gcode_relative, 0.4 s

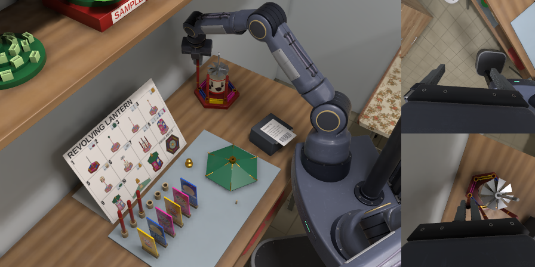R 402 -671 185, -9 -26 -96, -95 30 0, 10. L 373 427 374, 0 0 -100, 0 -100 0, 110. Base. Camera 603 616 1257, -11 -64 -76, -99 15 1

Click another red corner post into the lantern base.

T1 G91 G1 X-6.0 Y-6.4 Z-10.6 A-0.3 B0.0 C0.0 S0.4
